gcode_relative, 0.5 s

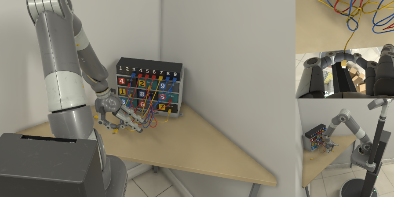R 488 9 120, -6 -27 -96, -10 -96 27, 0, tips 0 -13 158, 30 114 166, 0 7 160, -30 116 164. Base. Camera -419 -239 955, 80 10 -59, 12 -99 -1

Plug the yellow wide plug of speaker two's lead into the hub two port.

G91 G1 X22.3 Y13.2 Z56.2 A-1.3 B-1.3 C43.9 S0.4
M100 (index) 0.0 3.9 -2.7
M100 (ring) 0.0 1.0 -1.1
